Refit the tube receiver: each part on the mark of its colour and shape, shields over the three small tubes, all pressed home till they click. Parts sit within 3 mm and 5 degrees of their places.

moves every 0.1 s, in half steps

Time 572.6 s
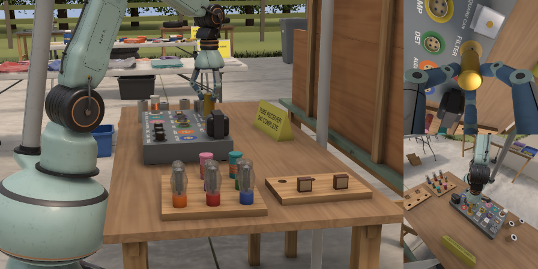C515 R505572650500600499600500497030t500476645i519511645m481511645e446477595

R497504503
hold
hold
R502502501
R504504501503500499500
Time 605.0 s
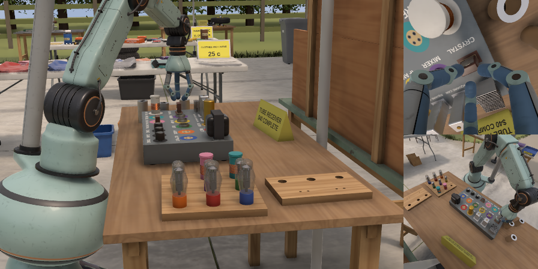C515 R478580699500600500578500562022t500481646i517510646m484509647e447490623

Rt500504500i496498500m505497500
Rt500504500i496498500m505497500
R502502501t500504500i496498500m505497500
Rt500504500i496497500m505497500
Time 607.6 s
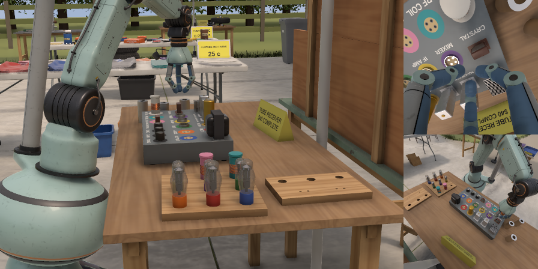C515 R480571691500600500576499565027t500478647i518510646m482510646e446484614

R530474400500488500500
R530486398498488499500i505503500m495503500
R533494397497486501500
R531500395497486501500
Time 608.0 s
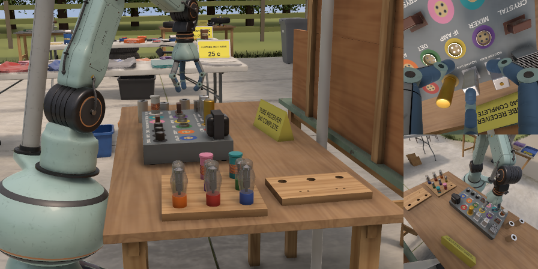C515 R487567669500600500570500572052t500466646i529517646m471517646e443477599

R531500395500488500500
R531500396498488499500
R533502397498486499500
R533504397498486499500
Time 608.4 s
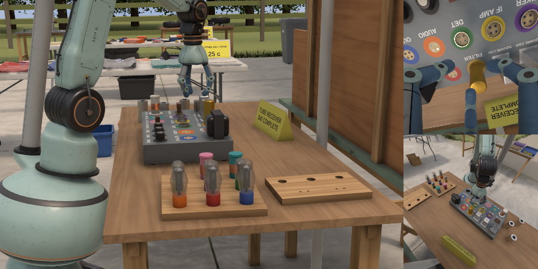C515 R494567646500600501562499578052t500466646i529517646m471517646e437472588

R530502398498488499500
R531500396498488499500
R533502397498486499500
R533502397498486499500
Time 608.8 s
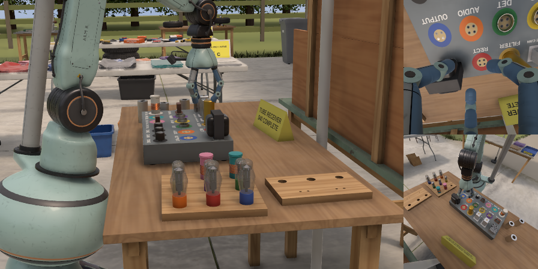C515 R500568623500600501554499584052t500466646i529517646m471517646e432471582

R533502397500488500500
R533502397498488499500
R533502397498486499500
R533502397498486499500
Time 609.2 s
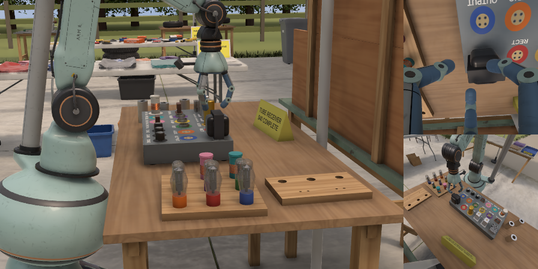C515 R507568601500600501545499589052t500466646i529517646m471517646e429470582

R533502395498488499500
R535504396498488499500
R535506398498486499500
R534512400498486499500
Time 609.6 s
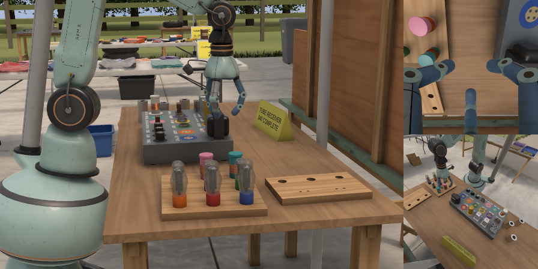C515 R514569578500600501536499593052t500466646i529517646m471517646e434471582

R533520397498488499500
R532536407498490499500
R527548422498490499500
R518552451
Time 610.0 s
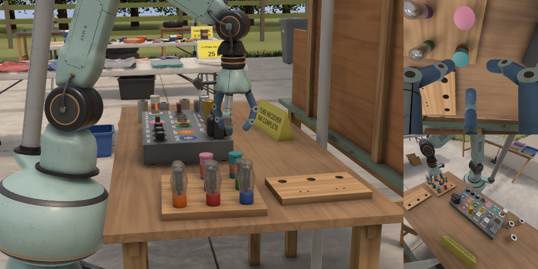C515 R520576558500600501528499596052t500466646i529517646m471517646e445474579

R510546476498498499500
R505526491
R501510498
hold
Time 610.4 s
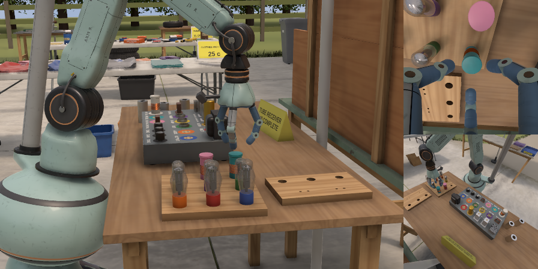C515 R521582555500600500527500596052t500466646i529517646m471517646e449475578

hold
R500514500
R497528501499498502500t500504500i496498500m504498500
R499534502
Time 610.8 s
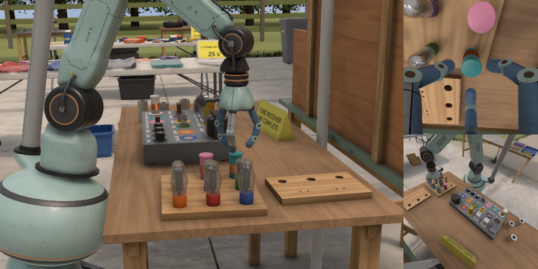C515 R521585555500600500527500596051t500467646i529517646m471517646e451476577

R500534500t500504500
R500534500t500504500i496498500m504498500
R498532499t500503499i496498499m504498499
R500518500t500502500i498499500m502499500
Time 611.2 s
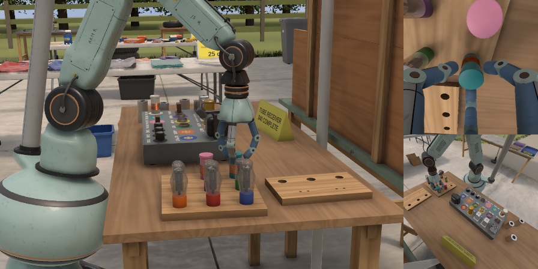C515 R520593555499600500527500596040t500472646i524514646m476514646e455477576

Rt500504499i495497498m505497498
Rt500499501i501500501m499500501
Rt500503499i495497499m505497499
Rt500503501i499499501m501499501
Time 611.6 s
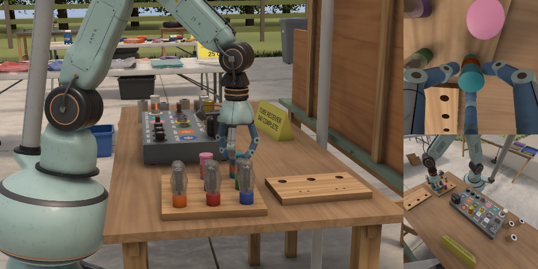C515 R521593555499600500527500596034t500474646i521512646m479512646e455477576

Ri497498501m503498501
Rt500503501i498499501m502499501
Rt500505500i496498500m504498500
Rt500501500i499500500m501499500
Rt500505498i493496497m507496497
Rt500510495i487492493m513492493
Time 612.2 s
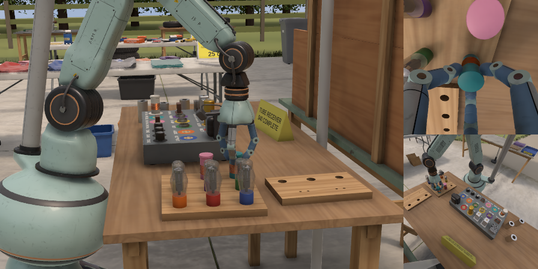C515 R521593555500600500527500596028t500478647i519511647m481511647e455477576

Rt500513494i483490491m517490491
hold
hold
R500484500
R500462500
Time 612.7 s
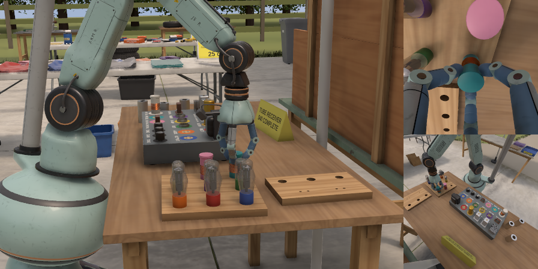C515 R521592555499600500527500596026t500479646i518510646m481511646e454477577

R499436504
R498414508
R498402520
R496406532
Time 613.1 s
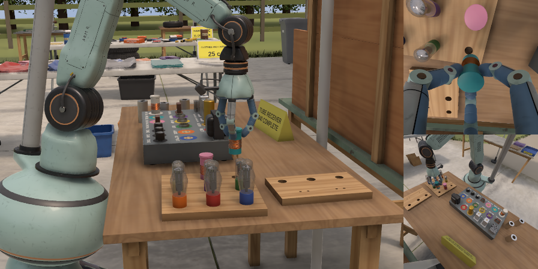C515 R520575557500600500527500596026t500479646i518510646m481511646e445474579

R492414550
R489426568
R484442583
R481460593500498500500
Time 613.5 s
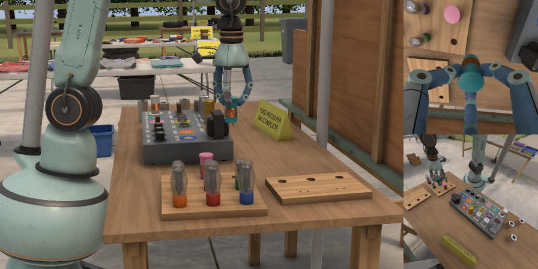C515 R518559571500600499527501596026t500479646i518510646m481511646e435471582

R478478596
R474490601
R472498600
R468500599
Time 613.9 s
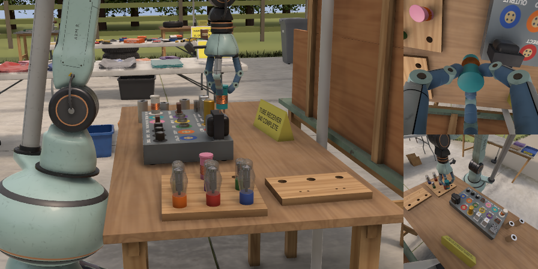C515 R513555593500600499526501597026t500479646i518510646m481511646e429470582

R465502598502498501500
R463504595
R461504595
R459502596
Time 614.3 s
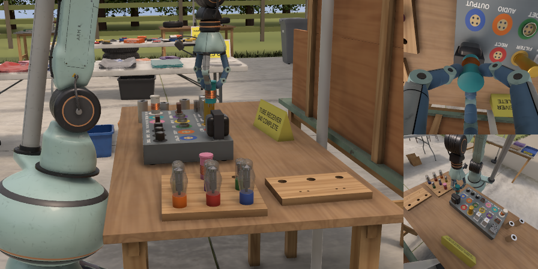C515 R505555614500600499525501597026t500479646i518510646m482511646e428470580

R455502595502498501500
R451504594
R448504592
R446502590
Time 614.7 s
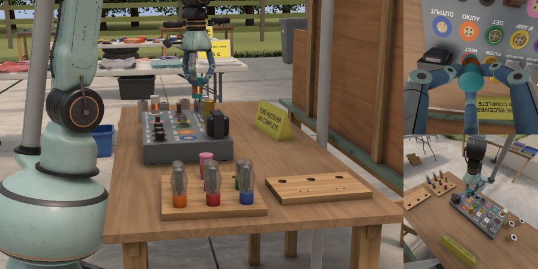C515 R494556634500600499524501597026t500479646i518510646m482511646e430470580

R444502589
R443504587500498500500
R439504588
R435504584
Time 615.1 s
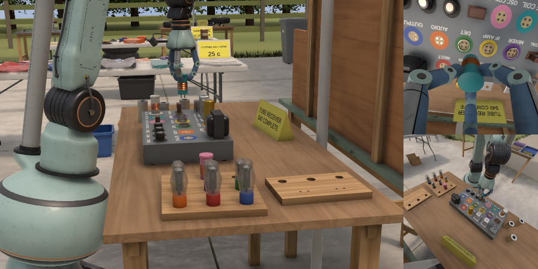C515 R482556653501600499524501597026t500479646i518510646m482511646e433471584

R434510582
R433516579
R434528576501498503500
R436542570
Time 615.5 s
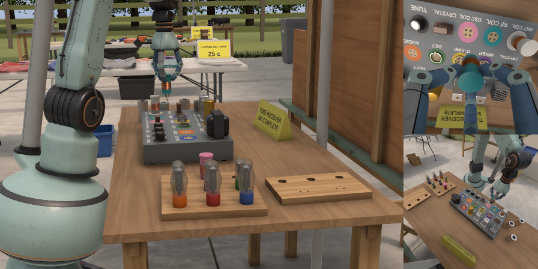C515 R468559670500600499523501597026t500479646i518510646m482511646e436473593

R447562555
R463572538
R479566521
R491550508
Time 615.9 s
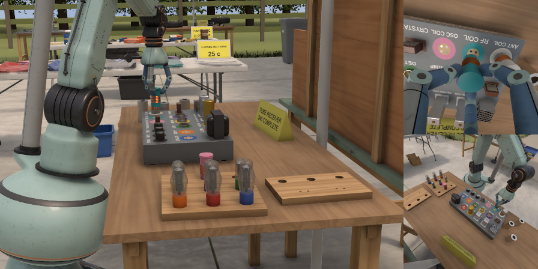C515 R459573679500600499523501597026t500479646i518510646m482511646e438476602

R497526501i484492493
hold
hold
hold
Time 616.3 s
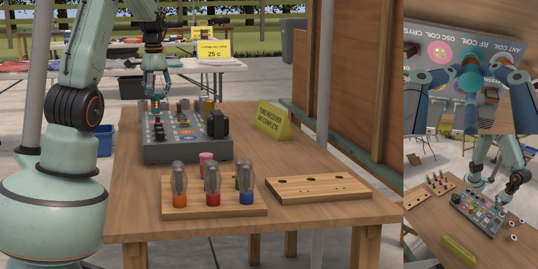C515 R458576680500600499523501597026t500479646i518511646m481511646e438477603

R500502500
R502504501503500499500
R502506501
R502508501502500501500
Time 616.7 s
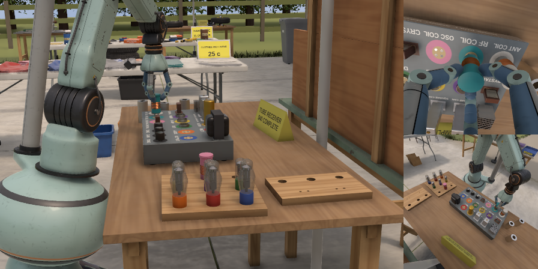C515 R459577680500600501523499597026t500479646i518511646m481511646e438477603

R500510500
R500510500
R500510500
R500510500
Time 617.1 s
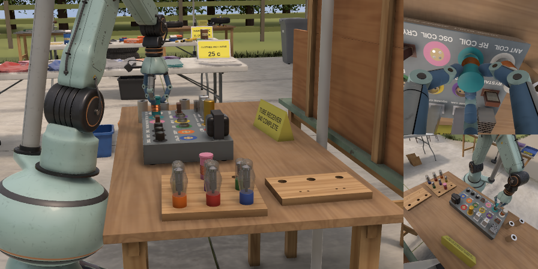C515 R459579680500600501523499597026t500479646i518511646m481511646e439477604

R500512500
R500510500
R500508500
hold
hold
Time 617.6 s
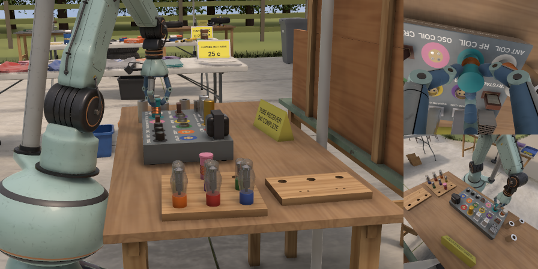C515 R459581680500600501523499597026t500479646i518511646m481511646e439478605

R500508500t500519490i476486484m526487484
R500512500t500527484i466481474m535481474
R500514500t500528483m535481473
R500518500t500527484
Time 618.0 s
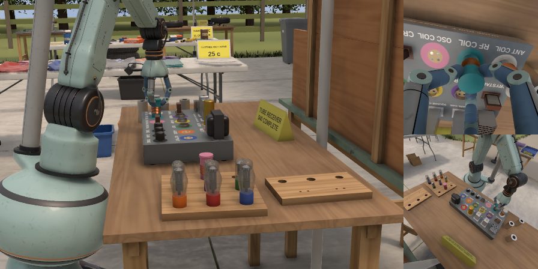C515 R459581680500600502523499597025t500481645i517511645m482511646e439478605

R500522500
R500524500i467480474m534480474
R500528500
R500530500
R500530500
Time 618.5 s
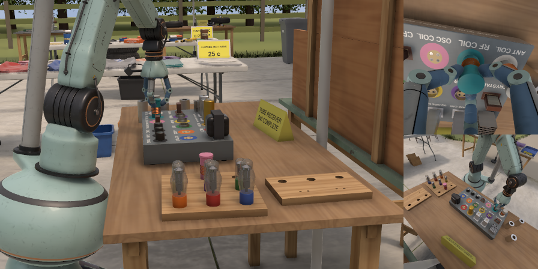C515 R459582680500600502523498597025t500480645i518510644m482510645e439478605

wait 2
R500516500t500514493i481489490m519489490
R500506500t500500501i499500500m501500500
R500504500t500498500i501501500m499501500
R500502500t500497500i503502500m497502500
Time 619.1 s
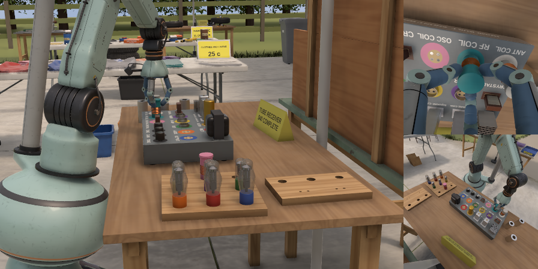C515 R459582680500600501523499597029t500478645i519511645m480512645e439478605

R500498500t500493500i506503500m494503500
R500490500t500491501i507504501m493504501
R500468500t500494501
R503450499i503502501
